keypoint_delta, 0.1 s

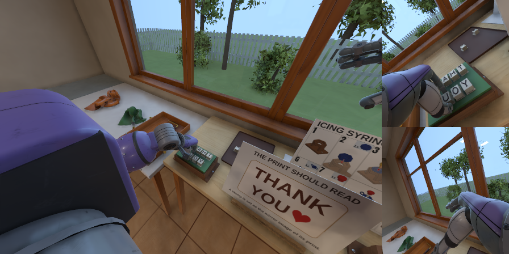R 268 68 209, -74 52 43, 29 -33 90, 96, tips 15 -12 123, 21 106 124, 4 106 125, -13 107 122. L -3 484 363, 0 100 1, -61 1 -79, 13, tips 15 -28 124, 15 -67 126, 7 -45 63, -10 -43 56. Base. Camera 560, 0 65 76, 100 0 0

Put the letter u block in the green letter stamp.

R500500500 L500499500496501495504501506t500506500i500495499m500501506r500502505 B500500500
